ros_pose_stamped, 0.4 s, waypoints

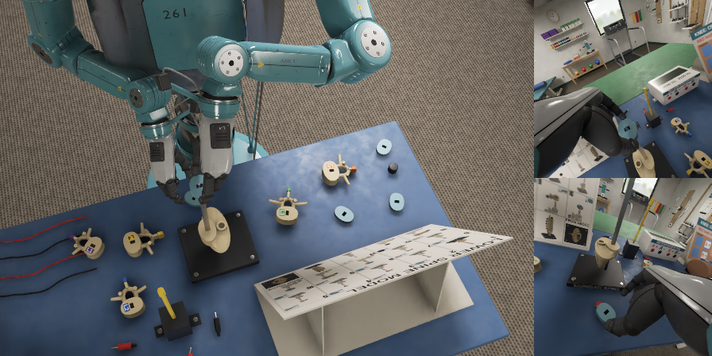R 317 -111 57, 17 30 -94, 87 -49 0, 33, tips 15 14 124, 15 80 125, 6 44 74. L 453 -93 297, 1 -33 -94, -100 2 -1, 27, tips 14 -18 124, 15 -74 125, 6 -45 62. Base. Camera 921 -142 1151, -45 17 -87, 32 95 1
right_pose: {position: {x: 0.3168, y: -0.1113, z: 0.0572}, orientation: {x: -0.849, y: -0.499, z: -0.150, w: 0.087}}
right_gripper: {position: 0.0329}
right_thumb: {thumb_x: 0.0150, thumb_y: 0.0137, thumb_z: 0.1243}
right_index: {index_x: 0.0151, index_y: 0.0797, index_z: 0.1252}
right_middle: {middle_x: 0.0065, middle_y: 0.0435, middle_z: 0.0744}
left_pose: {position: {x: 0.4533, y: -0.0930, z: 0.2971}, orientation: {x: 0.689, y: -0.705, z: 0.123, w: 0.116}}
left_gripper: {position: 0.0269}
left_thumb: {thumb_x: 0.0138, thumb_y: -0.0177, thumb_z: 0.1243}
left_index: {index_x: 0.0151, index_y: -0.0739, index_z: 0.1254}
left_middle: {middle_x: 0.0060, middle_y: -0.0454, middle_z: 0.0625}
base: {forward: 0.0000, left: 0.0000, turn_left: 0.000}

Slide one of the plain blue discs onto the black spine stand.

right_gripper: {position: 0.0330}
right_thumb: {thumb_x: 0.0150, thumb_y: 0.0133, thumb_z: 0.1244}
right_index: {index_x: 0.0152, index_y: 0.0799, index_z: 0.1252}
right_middle: {middle_x: 0.0066, middle_y: 0.0435, middle_z: 0.0747}
left_pose: {position: {x: 0.4539, y: -0.0924, z: 0.2664}, orientation: {x: 0.689, y: -0.705, z: 0.123, w: 0.116}}
left_gripper: {position: 0.0121}
left_thumb: {thumb_x: 0.0153, thumb_y: -0.0316, thumb_z: 0.1222}
left_index: {index_x: 0.0162, index_y: -0.0607, index_z: 0.1233}
left_middle: {middle_x: 0.0061, middle_y: -0.0456, middle_z: 0.0622}
